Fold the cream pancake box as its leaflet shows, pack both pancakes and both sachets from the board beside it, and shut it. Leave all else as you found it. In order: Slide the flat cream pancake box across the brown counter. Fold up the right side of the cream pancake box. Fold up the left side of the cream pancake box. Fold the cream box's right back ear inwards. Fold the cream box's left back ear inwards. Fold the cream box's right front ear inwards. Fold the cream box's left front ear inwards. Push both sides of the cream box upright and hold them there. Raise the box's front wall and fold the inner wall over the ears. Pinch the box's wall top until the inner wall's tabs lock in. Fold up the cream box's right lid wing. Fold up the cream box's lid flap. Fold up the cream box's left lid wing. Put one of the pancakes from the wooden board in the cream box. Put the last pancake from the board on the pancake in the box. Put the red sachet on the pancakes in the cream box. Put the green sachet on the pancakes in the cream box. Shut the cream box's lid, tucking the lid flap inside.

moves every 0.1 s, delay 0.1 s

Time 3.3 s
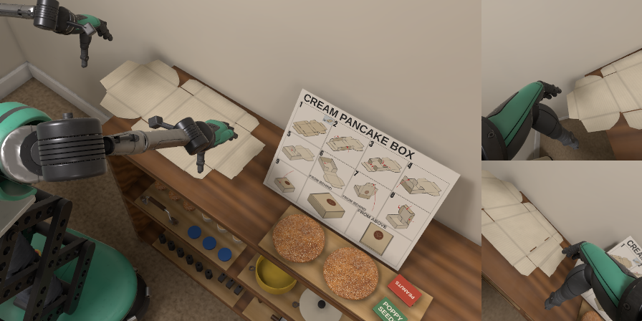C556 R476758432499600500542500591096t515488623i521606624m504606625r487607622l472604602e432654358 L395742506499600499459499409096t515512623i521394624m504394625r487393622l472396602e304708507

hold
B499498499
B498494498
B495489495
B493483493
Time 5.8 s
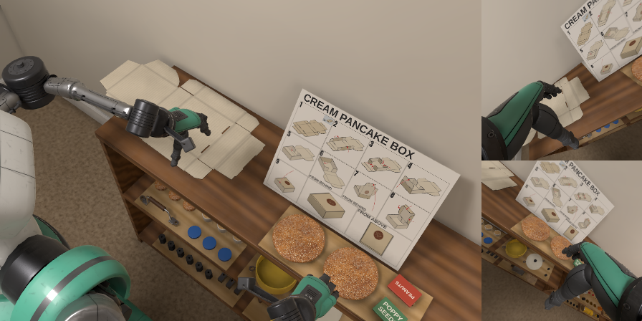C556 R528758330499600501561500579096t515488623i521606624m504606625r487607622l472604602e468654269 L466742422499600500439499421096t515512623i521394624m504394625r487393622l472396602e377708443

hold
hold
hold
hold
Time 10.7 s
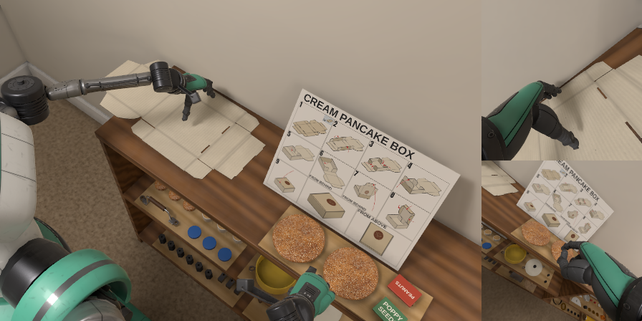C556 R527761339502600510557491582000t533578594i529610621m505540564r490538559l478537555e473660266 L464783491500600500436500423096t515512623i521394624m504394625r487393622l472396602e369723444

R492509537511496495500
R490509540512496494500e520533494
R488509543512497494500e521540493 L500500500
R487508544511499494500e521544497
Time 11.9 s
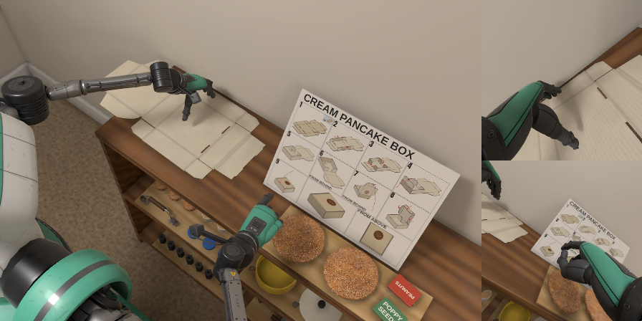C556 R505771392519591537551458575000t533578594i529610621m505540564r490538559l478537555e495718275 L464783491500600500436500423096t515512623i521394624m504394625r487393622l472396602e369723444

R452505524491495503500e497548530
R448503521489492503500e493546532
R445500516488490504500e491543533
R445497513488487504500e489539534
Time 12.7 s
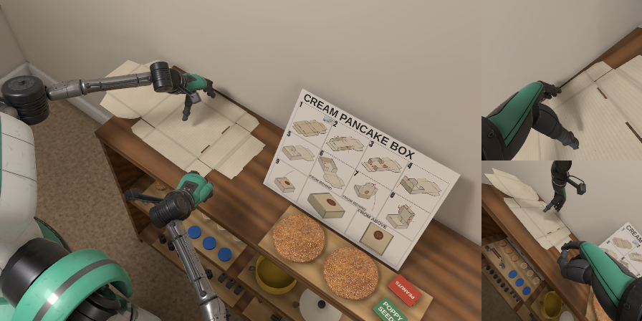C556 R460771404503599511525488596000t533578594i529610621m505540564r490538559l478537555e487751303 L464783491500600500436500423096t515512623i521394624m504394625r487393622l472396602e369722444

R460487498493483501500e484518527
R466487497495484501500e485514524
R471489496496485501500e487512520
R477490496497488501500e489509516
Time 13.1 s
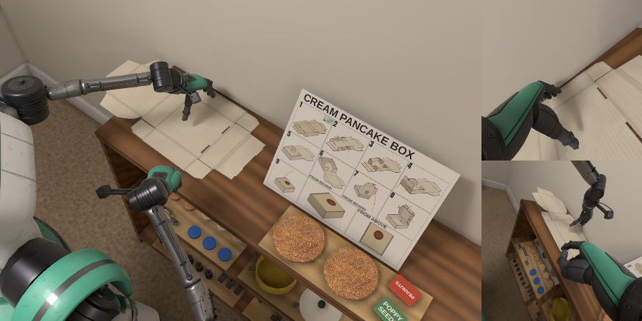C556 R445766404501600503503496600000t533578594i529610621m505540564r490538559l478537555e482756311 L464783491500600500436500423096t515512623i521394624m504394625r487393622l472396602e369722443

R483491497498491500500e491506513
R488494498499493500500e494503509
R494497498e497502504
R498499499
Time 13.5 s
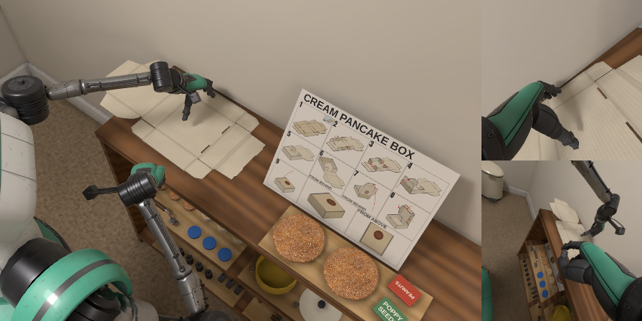C556 R437762402500600500488500599000t533578594i529610621m505540564r490538559l478537555e478759317 L464783491500600500436500423096t515512623i521394624m504394625r487393622l472396602e369722444

hold
hold
L500513498
L501525496
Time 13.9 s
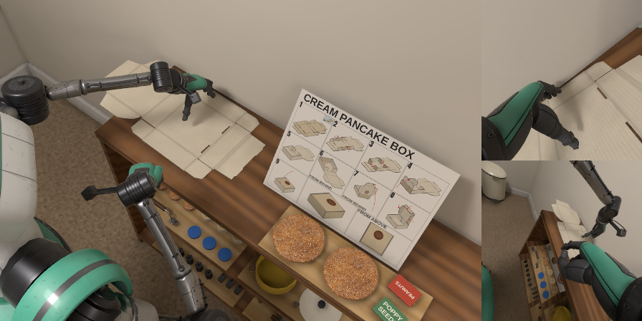C556 R436762402500600500488500599000t533578594i529610621m505540564r490538559l478537555e478759317 L464784491500600500436500423096t515512623i521394624m504394625r487393622l472396602e369723443

L500528497
L501522498
L500517499
L499513499
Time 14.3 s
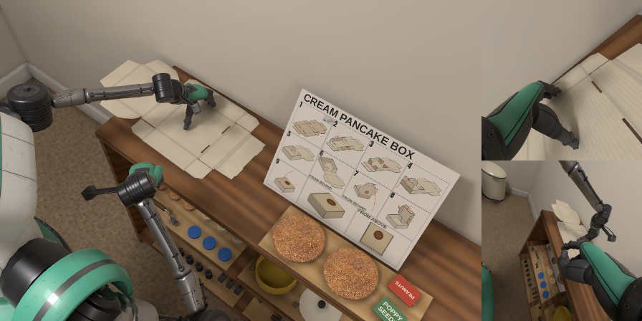C556 R436762402500600500488500599000t533578594i529610621m505540564r490538559l478537555e478759317 L464794490500600500436500423096t515512623i521394624m504394625r487393622l472396602e371727441

L497512497
L495511495e496500501
L491511489
R501500501 L486511483499499501500
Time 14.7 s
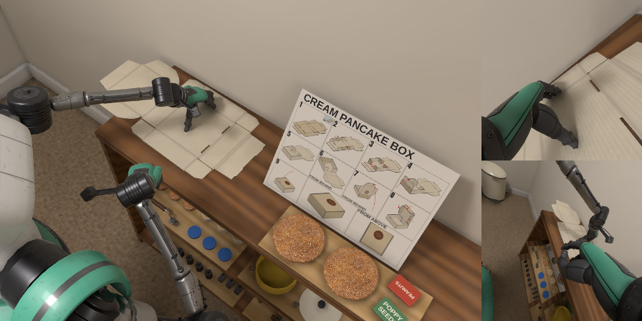C556 R436762402500600501488499599000t533578594i529610621m505540564r490538559l478537555e478759317 L464795489501600501436501423096t514510624i521394624m504391624r487393622l472396602e369727442

L482511477t501504499m501505502
L479511474499499501500t502504499
L477511471499499501500t502504499m500505502
R500501501 L476511468499499501500t502504499m500506501
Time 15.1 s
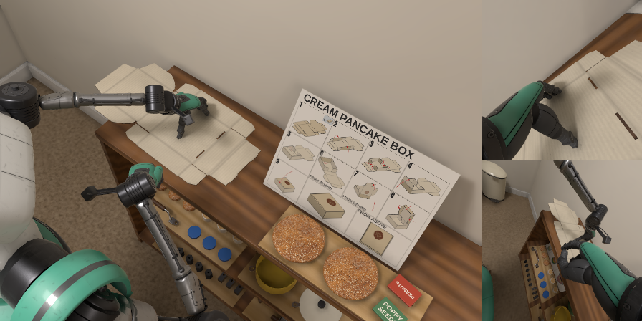C556 R436762402500600500488500599000t533578594i529610621m505540564r490538559l478537555e478759317 L457795480501600501438501422096t514510624i521394624m505390625r487393622l472396602e358728445

R500508501 L475511467499498501500t502505499m500507501e473503503
R501517501 L475511468e476502502
R501521500499499500500 L477511469t502504499m499507501e478503500
R500520500 L479511471499499501500
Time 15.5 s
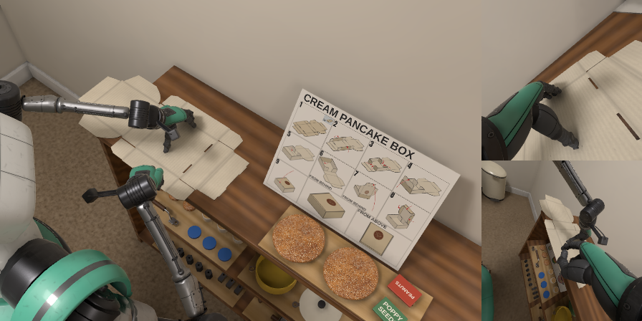C556 R436766402500600500488500599000t533578594i529610621m505540564r490538559l478537555e477760315 L449795469501600501439501421096t515512623i521394624m505392625r487393622l472396602e350728446

R500521500 L481511475m499506502
R500521501 L483511479m500506502
R501521501 L487511484m500506502
R501519500 L491512489t500502499
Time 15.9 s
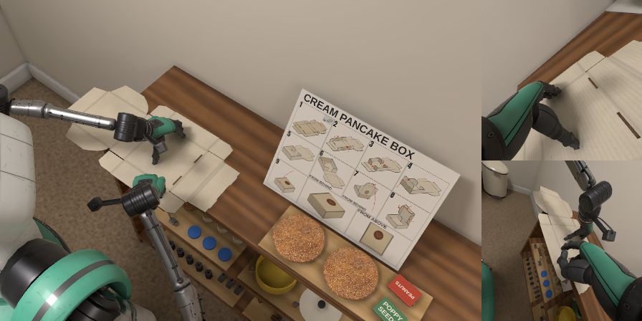C556 R436775402500600499487501599000t533578594i529610621m505540564r490538559l478537555e476761310 L442794459501600501440502420096t516513623i521394624m504392625r487393622l472396602e343729446

R500512500 L493512493m500507502
hold
Lt501503499m500509501
hold
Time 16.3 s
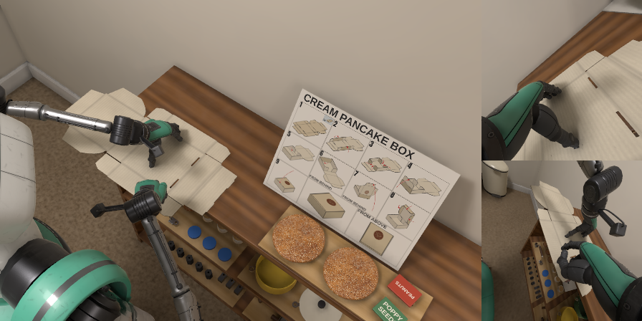C556 R436780402500600500487500599000t533578594i529610621m505540564r490538559l478537555e475761307 L440794457501600501440501420096t516512623i521394624m504391625r487393622l472396602e341729445

Lt500503499m500510502
Lm500510502
Lt499502499
Lm500511502
Lt499501499
Lt501499500
Lt501498501m500512502
Lt501496501
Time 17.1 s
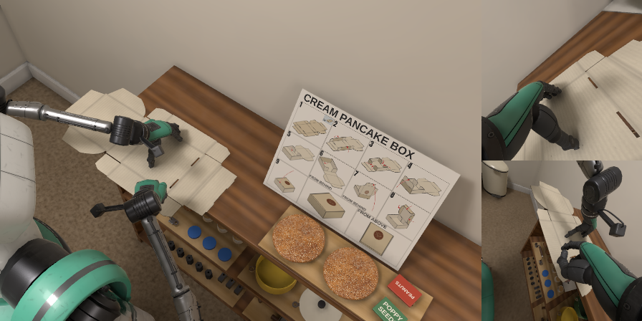C556 R436780402500600500487500599000t533578594i529610621m505540564r490538559l478537555e475761307 L440794457501600501440501420096t516513622i521394624m504392625r487393622l472396602e341729445

Lt500495501m500513502
Lt500494502
Lm500514502
Lt499495501m500515502
hold
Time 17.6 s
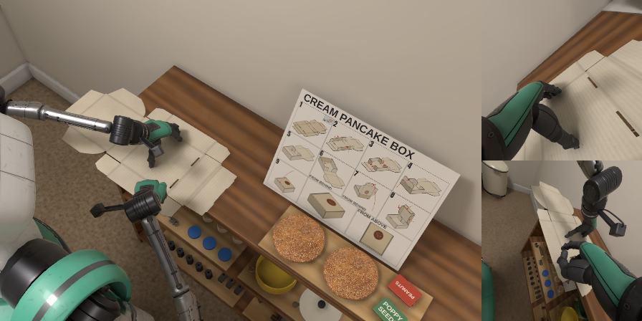C556 R436780402500600500487500599000t533578594i529610621m505540564r490538559l478537555e475761307 L440794457501600501440501420096t516512622i521394624m504391625r487393622l472396602e341729445

Lm500516502
Lt499496500
Lt498496500m500517502
Lm500518502
hold
Lm500519502
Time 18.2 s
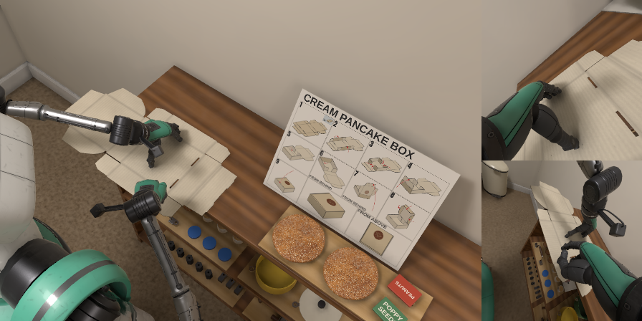C556 R436780402500600500487500599000t533578594i529610621m505540564r490538559l478537555e475761307 L440794457501600501440501420096t516513622i521394624m504391625r487393622l472396602e341729445

hold
Lm501520502
Lt498495501
Lt497495501m501521502
hold
Lt497495501m500522502
hold
Lt497495501m500522502
Lm501523502
Lm501523501
Lt496495501
Lm501524501
Lt496494501
hold
Lm500524501
hold
Lt496494501
L495512495
L494512494499501502500m501525502
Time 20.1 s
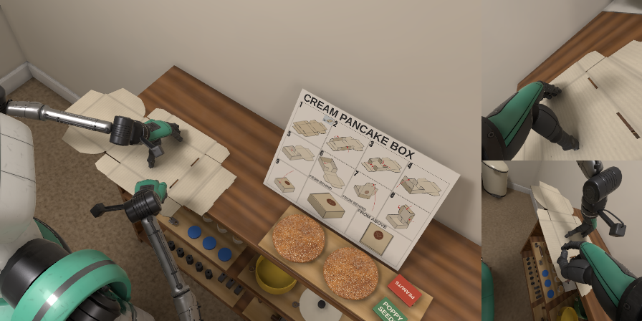C556 R436780402500600500487500599000t533578594i529610621m505540564r490538559l478537555e475761307 L440794457501600501440502420096t515514622i521394624m504393625r487393622l472396602e341729445

L493512493499502502500t496494501
L493511493499502501500
L494507494
L495500496
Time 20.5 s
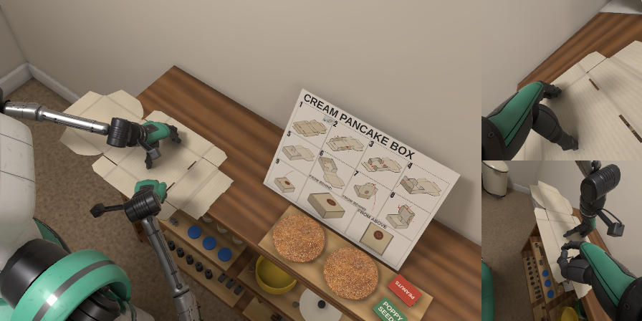C556 R436780402500600500487500599000t533578594i529610621m505540564r490538559l478537555e475761307 L439794455501600501438502422096t513512622i521394624m504399626r487393622l472396602e340729445

R494508508 L499491502497501502500m500517501
R484519517 L505482510496501503500t501501501m500507500e507487505
R483527516 L514477522495502505500t503503500m500492500
R490528509 L520479532493503507500t503503500m499483499
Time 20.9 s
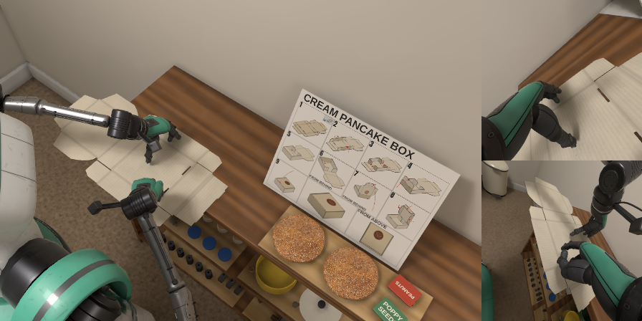C556 R432787407500600499487501599000t533578594i529610621m505540564r490538559l478537555e471764311 L441788460497600497437495423092t513510623i521394624m505413627r487393622l472396602e343725447

R497526503 L524481536491504507500m499482499
R500522500 L525481538491504507500m500488498
R500517499 L524482538492503507500
R500513499 L523482538492503507500
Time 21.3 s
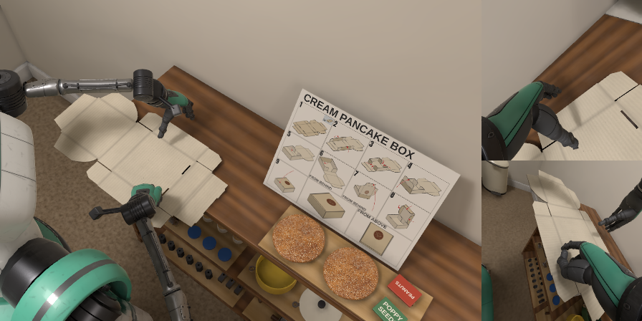C556 R431796408500600499487501599000t533578594i529610621m505540564r490538559l478537555e469765308 L451780475485597484434478428096t515512623i521394624m504394625r487393622l472396602e360720447

R500508500 L516487526494502504500m500499500
L506495511498501502500
hold
hold
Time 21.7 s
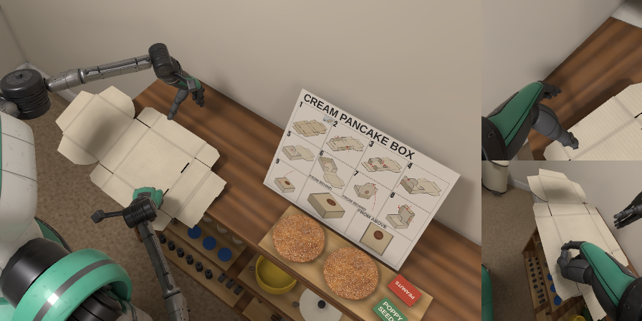C556 R431798408500600500487500599000t533578594i528610621m505540564r490538559l478537555e469765308 L456777482480596479434471431096t515512623i521394624m504393625r487393622l472396602e370718444

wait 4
L500500500
hold
hold
R500497500 L496500493502499498500
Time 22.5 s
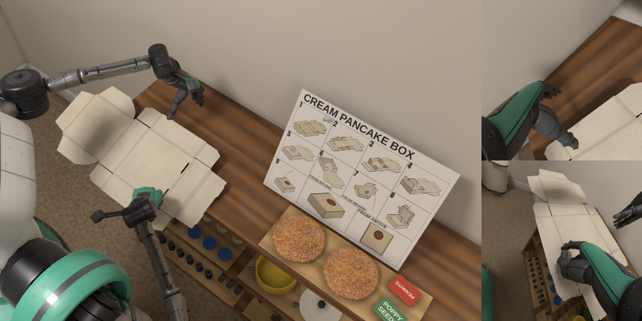C556 R431798408500600500487500599000t533578594i528610621m505540564r490538559l478537555e469765308 L455777482480596479434471431096t515512623i521394624m504393625r487393622l472396602e370718444

R500493500 L490499484505498496500e472501509
R499489500 L484499476507497495500e462501510
R499486500 L480498470508496493500e458501508
R500480500 L478498464508496492500e457504504
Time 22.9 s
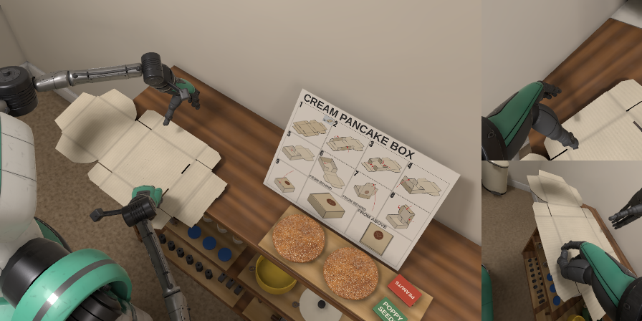C556 R431796408500600500487500599000t533578594i528610621m505540564r490538559l478537555e470765309 L452777476485598485435479427096t515512623i521394624m504393625r487393622l472396602e360718447

R500477500 L477500462509496492500e461505501
R500485500 L481508468508497493500
L486518477505497495500
L493523488502498498500
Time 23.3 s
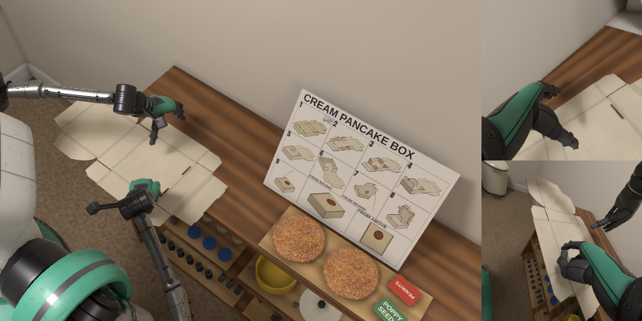C556 R431788408500600500487500599000t533578594i528610621m505540564r490538559l478537555e471765311 L442779461499600499438499422096t515512623i521394624m504393625r487393622l472396602e341722448

L497523496
L500514500
L500505500
L500500500
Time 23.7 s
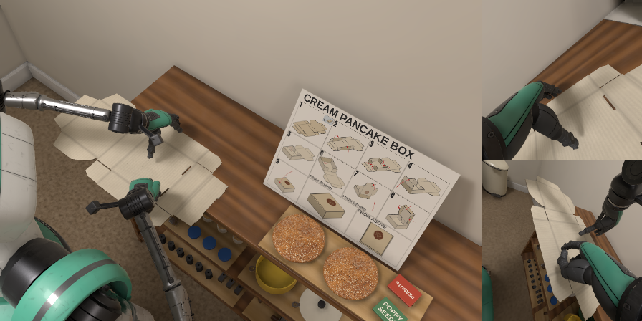C556 R431788408500600500487500599000t533578594i528610621m505540564r490538559l478537555e471765311 L441786459500600500439500421096t515512623i521394624m504393625r487393622l472396602e341725447

hold
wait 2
L500499500
L500498500
hold
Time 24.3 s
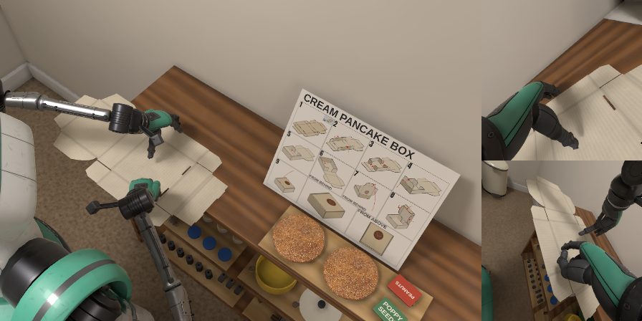C556 R431788408500600500487500599000t533578594i528610621m505540564r490538559l478537555e471765311 L441786459500600500439500421096t515512623i521394624m504393625r487393622l472396602e341725447

hold
hold
L500513499
L500525499
L500525499
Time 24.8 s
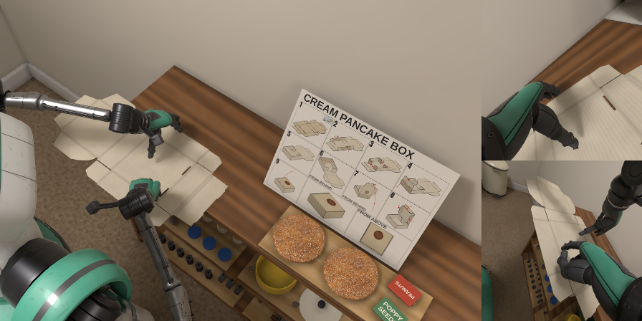C556 R431788408500600500487500599000t533578594i528610621m505540564r490538559l478537555e471765311 L441790459500600500439500421096t515512623i521394624m504393625r487393622l472396602e342727446

L500518500
L502510502e504501500
L503507505
L507507510t501500500
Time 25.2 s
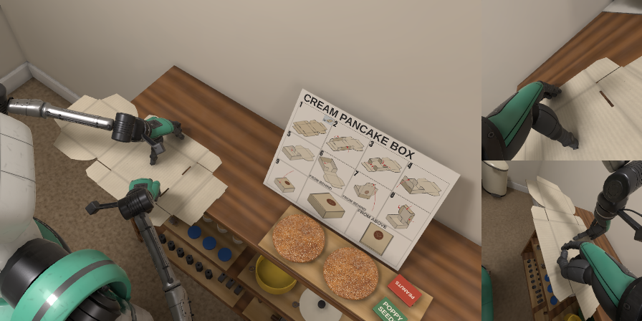C556 R431788408500600500487500599000t533578594i528610621m505540564r490538559l478537555e471765311 L442794459501600501439502421096t514512623i521394624m504395625r487393622l472396602e343728446

L509507513m500497501
R501500501 L508506512t501498501
L505505509m500495501
L503500505
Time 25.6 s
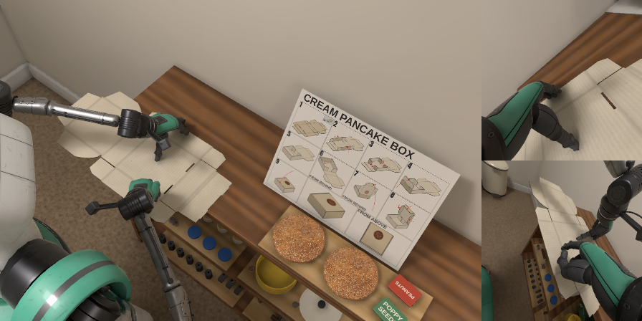C556 R431788407500600500487500599000t533578594i528610621m505540564r490538559l478537555e471765311 L445794464501600502439502421096t515514622i521394624m504396625r487393622l472396602e346728446

L501493503t500497501m500495501
L503483506497501502500t500498500m500497500
L506475511495502504500t499500500m500501500
L512473522492503507500m500502499
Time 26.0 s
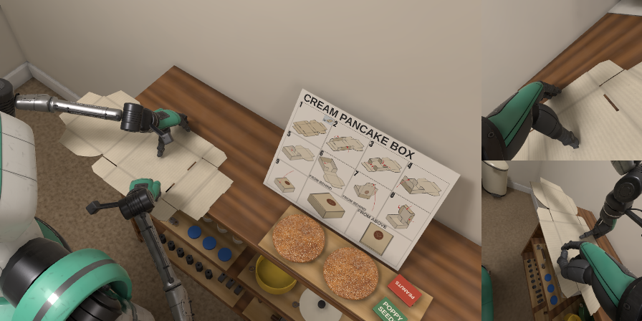C556 R431788408500600500487500599000t533578594i528610621m505540564r490538559l478537555e471765311 L447790466499600498438498422096t516510623i521394624m504391626r487393622l472396602e348725447

R500500500 L517475531489505510500
R501505502 L520476534488506510500m500501500
R503509503 L519478532489505509500
R502514502 L512485521493503506500
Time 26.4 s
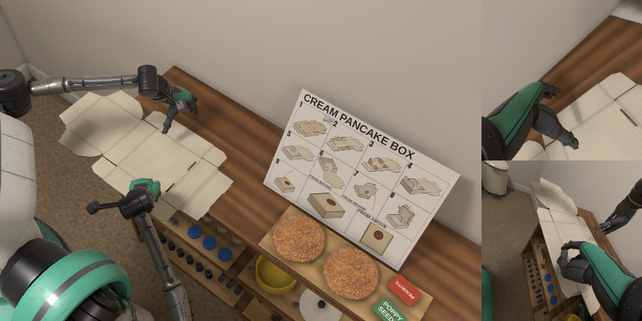C556 R431789408500600500487500599000t533578594i528610621m505540564r490538559l478537555e470765311 L454779478484597483434477428096t515512623i521394624m504393625r487393622l472396602e366719446

R500518500
R499517500
R499513500 L499500501
R500508500 L500500501500500500500
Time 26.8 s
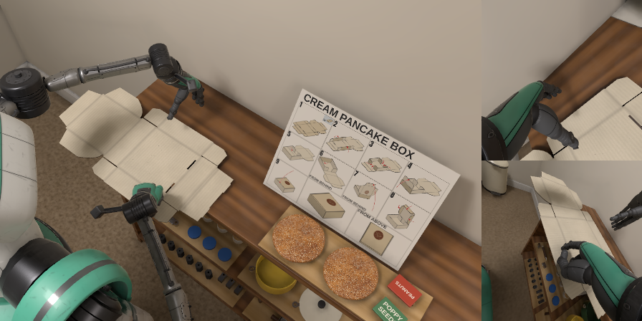C556 R431796409500600500487500599000t533578594i528610621m505540564r490538559l478537555e469766309 L455776482480596479434471431096t515512623i521394624m504394626r487393622l472396602e370717445

hold
hold
R500500499
Ri500499501 L499500500t500504499i500503501m500504500r500504500l500503501
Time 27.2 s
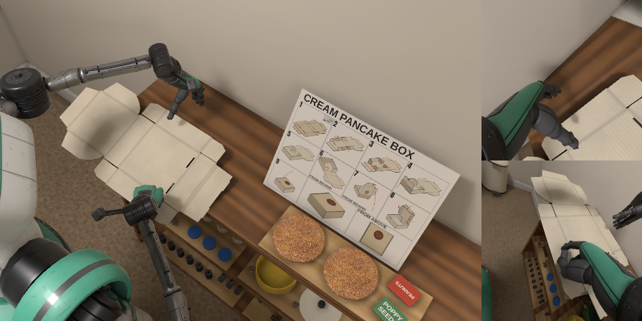C556 R431797409500600500487500599000t533578594i529610621m505540564r490538559l478537555e469766309 L456777482480596479434471431096t515512623i521394624m504394626r487393622l472396602e370717445

R500500500 Lt499513494i501502500m500517501r500512502l500505503
Lt499515493i501516504m500517501r499517503
Ri501500500 Li502517503m498512502r496517502l500503502
Li502517503m498509503r497517500l500501501
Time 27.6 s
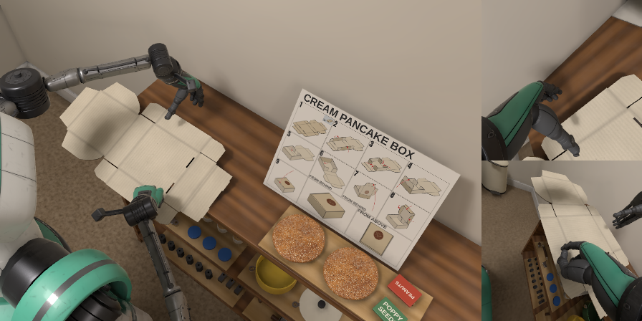C556 R431798409500600500487500599000t533578594i529610622m505540564r490538559l478537555e469766309 L455777482480596479434471431096t514525617i522404627m504410627r487408624l472400605e370717445

Li500517501m499509502r499516500
Li499517500m500511501r501513500
Ri500501499 Li499517499m501513500r501512499
Li499517497m501512499r501512499
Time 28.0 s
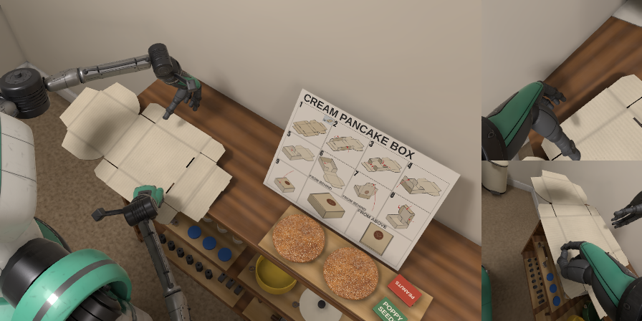C556 R432798409500600500487500599000t533578594i529610622m505540564r490538559l478537555e469766309 L455777482480596479434471431090t514527616i523425629m502420629r485425624l471403606e370717445

Ri500500499 Li499516496m501513498r501512499
Li499513497m501512498r502511498
Ri499499500 Lm501512498
Ri499498501 Lm500510498
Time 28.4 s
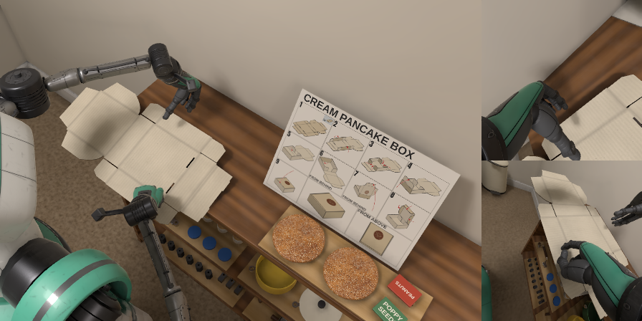C556 R431797409500600500487500599000t533578594i529610620m505540564r490538559l478537555e469766309 L455777482480596479434471431070t514528616i521446625m504438627r487442622l471402606e370717445

Ri499500501 L500501500
Ri499500501 L500515500499500501500e505502497
Ri500499501 L500533500497500502500e512509493
L500537499497500502500
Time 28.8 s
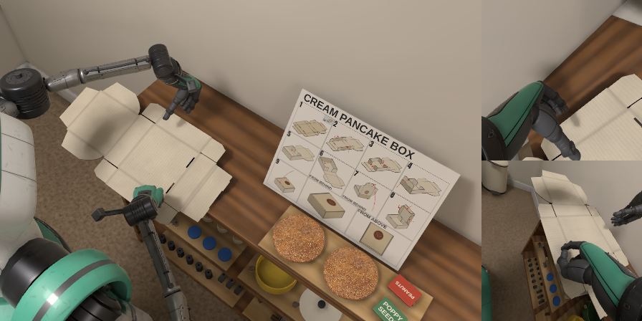C556 R431797409500600500487500599000t533578594i528610621m505540564r490538559l478537555e469765309 L455781482479595478434470431065t514528616i521448624m504446625r488443621l472402606e372719443

Ri500499500 L499530499
L498516498
L496506495
L494501492
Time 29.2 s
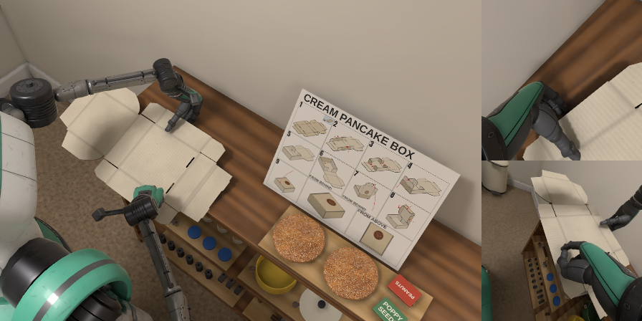C556 R432798409500600500487500599000t533578594i529609622m505540564r490538559l478537555e469765309 L455792481478594476435467432065t514528616i521448624m504446625r488443621l472402606e374723441

L492500490
Ri500501500 L492500490
L493499491
R500497500 L495499493
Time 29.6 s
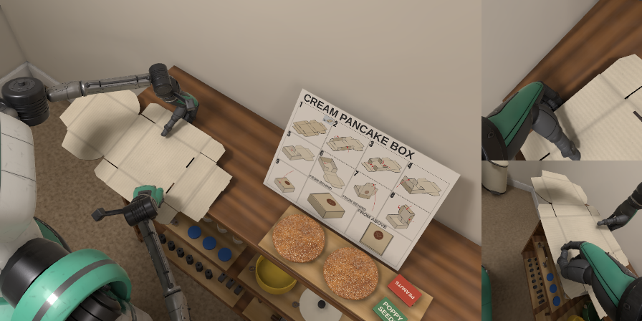C556 R431798409500600500487500599000t533578594i528609622m505540564r490538559l478537555e469765309 L452792477478595477435468432065t514528616i521448624m504446625r488443621l472402606e368723444

R500494500
R500490500
R500486501
R503481505501500500500
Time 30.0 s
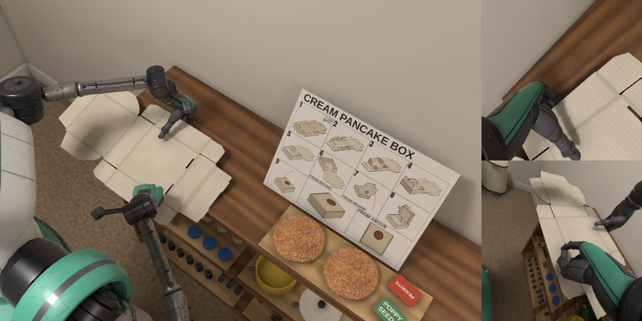C556 R432794409500600500487500599000t533578594i529610621m505540564r490538559l478537555e470765310 L451792476478595476435468432065t514528616i521448624m504446625r488443621l472402606e366724444

R508478510502500500500
R517483522504500501500
R527493534506500501500
R532499540507500501500
